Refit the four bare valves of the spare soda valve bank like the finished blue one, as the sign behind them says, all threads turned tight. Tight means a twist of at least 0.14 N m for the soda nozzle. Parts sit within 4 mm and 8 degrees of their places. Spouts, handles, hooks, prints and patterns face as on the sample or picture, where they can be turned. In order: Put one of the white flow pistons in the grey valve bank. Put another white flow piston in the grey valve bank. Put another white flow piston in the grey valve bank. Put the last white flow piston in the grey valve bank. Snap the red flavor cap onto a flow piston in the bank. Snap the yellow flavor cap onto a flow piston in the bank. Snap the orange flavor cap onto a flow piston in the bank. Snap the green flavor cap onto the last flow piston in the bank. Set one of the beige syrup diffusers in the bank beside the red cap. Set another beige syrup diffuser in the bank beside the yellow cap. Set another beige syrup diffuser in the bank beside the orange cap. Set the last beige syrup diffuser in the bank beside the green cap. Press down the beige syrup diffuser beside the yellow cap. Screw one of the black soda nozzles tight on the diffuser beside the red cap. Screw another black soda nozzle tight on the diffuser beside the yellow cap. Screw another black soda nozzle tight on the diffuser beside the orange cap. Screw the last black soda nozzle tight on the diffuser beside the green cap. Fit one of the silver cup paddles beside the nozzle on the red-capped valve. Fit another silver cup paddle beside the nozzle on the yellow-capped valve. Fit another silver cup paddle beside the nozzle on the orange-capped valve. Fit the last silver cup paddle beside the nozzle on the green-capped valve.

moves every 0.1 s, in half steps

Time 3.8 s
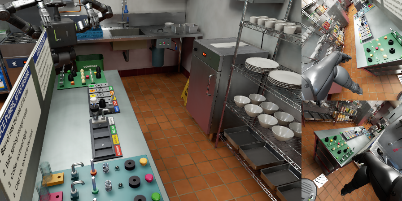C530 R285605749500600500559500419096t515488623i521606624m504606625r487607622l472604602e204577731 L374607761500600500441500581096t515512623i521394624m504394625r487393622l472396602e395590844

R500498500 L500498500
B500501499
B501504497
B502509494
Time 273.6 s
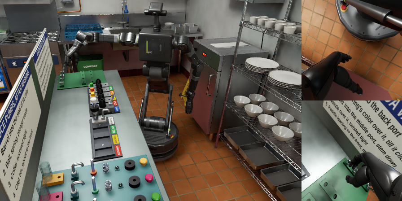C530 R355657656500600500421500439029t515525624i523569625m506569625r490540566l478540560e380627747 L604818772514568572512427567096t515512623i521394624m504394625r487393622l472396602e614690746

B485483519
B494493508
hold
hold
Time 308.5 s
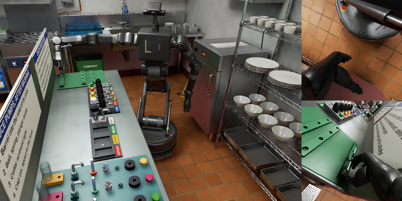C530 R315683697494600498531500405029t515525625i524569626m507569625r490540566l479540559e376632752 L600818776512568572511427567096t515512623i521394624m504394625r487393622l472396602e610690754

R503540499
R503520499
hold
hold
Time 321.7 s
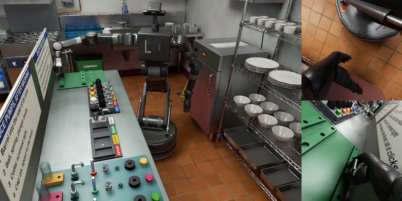C530 R321688680494600498530500405017t515530625i524561626m507562626r490541566l479539559e375630746 L600818776512568572511427567096t515512623i521394624m504394625r487393622l472396602e610691754

Rt503530488i498489495m499488494r500500497l501500497
Rt503529488i498487495m499487494r500500497l501500497
R502496496i498486495r500500497l501500497
R502484496r500500497
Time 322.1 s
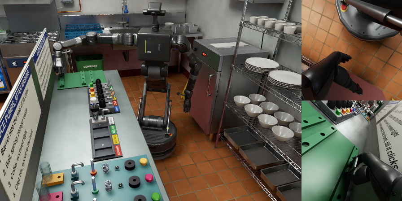C530 R321688680494600498530500405014t515533624i523562625m506562625r490541562l479539556e375630746 L600818777512568572511427567096t515512623i521394624m504394625r487393622l472396602e610691754

R503468497r500500497l500500498
R511452494r500500497l500500498
R526442487
R550442477r500501498l500501498
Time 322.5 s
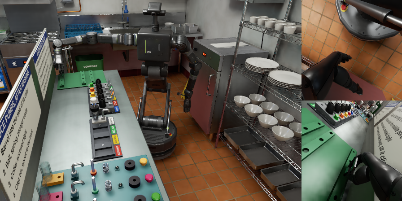C530 R323680679493600498530500405014t515533624i523562625m506562625r491540559l479539553e376629749 L600818776512568572511427567096t515512623i521394624m504394625r487393622l472396602e610691754

R573448470
R589458464
R595466460500502500500r499501499l500501499
R599474457e509514524
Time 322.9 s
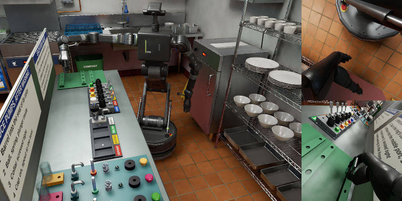C530 R340671672493600498530500405014t515533624i523562625m506562625r490541557l479540552e377631757 L600818776512568572511427567096t515512623i521394624m504394625r487393622l472396602e610691754

R601480456
R601484456501500498500r500501499l500501499
R601486458
R601488456
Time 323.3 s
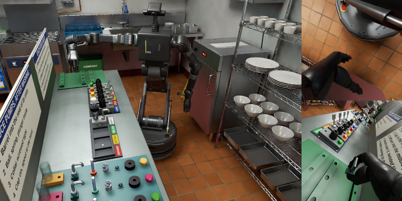C530 R358667665493600498529500404014t515533624i523562625m506562625r490542556l478542551e377632758 L600818777512568572511427567096t515512623i521394624m504394625r487393622l472396602e610690754

R601490458500502500500
R601490456
R601494458
R601496458
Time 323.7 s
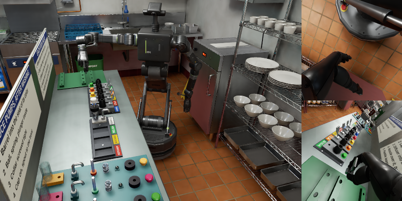C530 R382666655493600498529500404014t515533624i523562625m506562625r490543556l478542550e376630754 L601818776512568572511427567096t515512623i521394624m504394625r487393622l472396602e610690754

R603496457
R601498456
R601502456501502498500
R601506458e498476437 Le497500501
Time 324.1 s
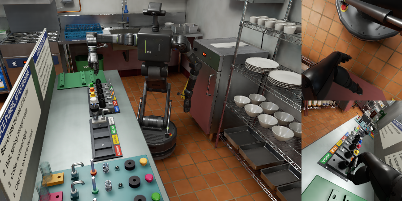C530 R403666646493600498528500404014t515533624i523562625m506562625r490543556l478542550e375628743 L600818776512568572511427567096t515512623i521394624m504394625r487393622l472396602e610690754

R595512460e501474435
R568530472
R541556483500500500500
R514558493
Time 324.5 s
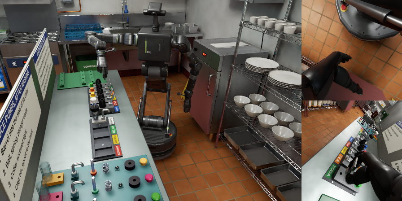C530 R418672640493600498528500404014t515533624i523562625m506562625r490543556l478542550e375625732 L601818776512568572511427567096t515512623i521394624m504394625r487393622l472396602e610691754

R502546496
R498526499
hold
R501500498
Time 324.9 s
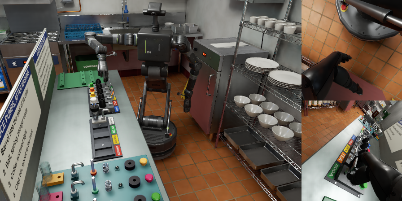C530 R418679640494600498528500404014t515533624i523562625m506562625r490543556l478542550e375626732 L600818776512568572511427567096t515512623i521394624m504394625r487393622l472396602e610690754

hold
hold
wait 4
R498506499496502498500
R498512499495502496500
